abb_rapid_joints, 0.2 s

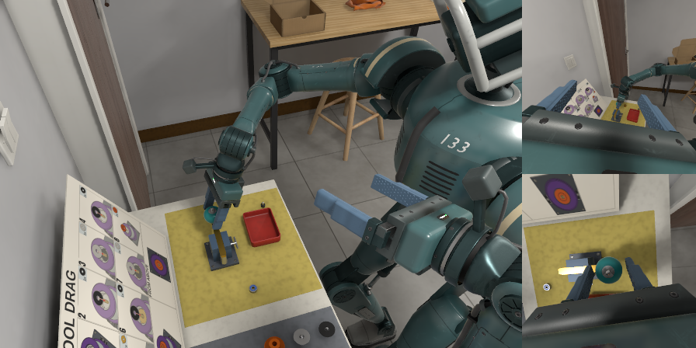R joints 66 45 -72 106 -122 83 52, 512 -180 77, 35 4 -94, 12 -99 0, 57. L joints 52 26 17 128 -84 94 -18, 368 173 461, 42 -90 -11, -86 -35 -38, 110. Torso joints 344. Base. Camera 577 486 841, -19 -69 -69, -96 29 -2
T_ROB_R: MoveAbsJ [66.4,44.6,-72.2,106.5,-121.9,82.8,52.1], vmax, fine, tool0;
T_ROB_R: g_MoveTo 57.1;
T_ROB_L: MoveAbsJ [52.3,26.1,16.8,128.1,-84.0,94.4,-17.9], vmax, fine, tool0;
T_ROB_L: g_MoveTo 110.0;
Set_torso [343.8];
Set_base [0.0,0.0,0.0];

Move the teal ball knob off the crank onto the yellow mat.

T_ROB_R: g_MoveTo 38.1;
Set_base [-0.2,0.0,0.0];
